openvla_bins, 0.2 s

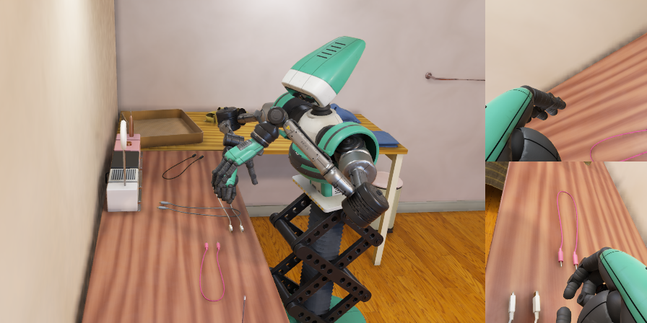R -42 146 1701, 3 93 36, -29 35 -89, 4, tips 18 31 106, 19 56 107, 6 44 74, -10 40 66, -21 39 59. L -21 60 1347, -7 92 38, 94 -7 33, 96, tips 15 12 123, 21 -106 124, 4 -106 125, -12 -107 122, -28 -104 102. Base. Camera 893, 7 -92 -38

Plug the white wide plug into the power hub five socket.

138 152 132 130 104 114 0 129 137 125 129 122 124 128 127 127 128 127 127 128 128 128 128 128 128 128 128 128 255 128 128 128 128 128 128 128 128 128 128 128 128 128 128 128 128 128 128
